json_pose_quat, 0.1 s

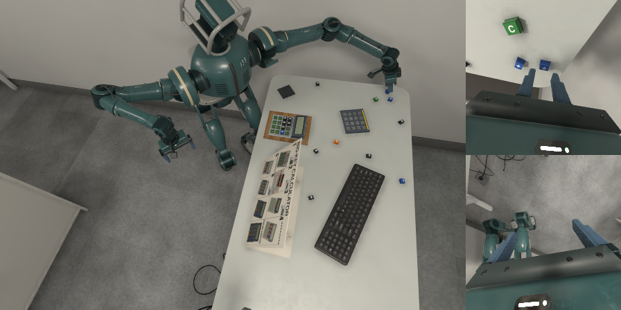R 277 -365 186, 0 0 -100, 0 -100 0, 110. L 438 737 41, 25 28 -93, -76 65 0, 32. Base. Camera 895 -316 1134, -45 13 -88, 49 87 -12
{"right": {"position": [0.277, -0.365, 0.186], "rotation": [0.000, -1.000, 0.000, -0.001], "gripper": 0.110}, "left": {"position": [0.438, 0.737, 0.041], "rotation": [0.173, -0.409, 0.893, 0.077], "gripper": 0.032}, "base": [0.000, 0.000, 0.000]}

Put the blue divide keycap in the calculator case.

{"left": {"position": [0.437, 0.736, 0.028], "rotation": [0.173, -0.407, 0.894, 0.077]}}
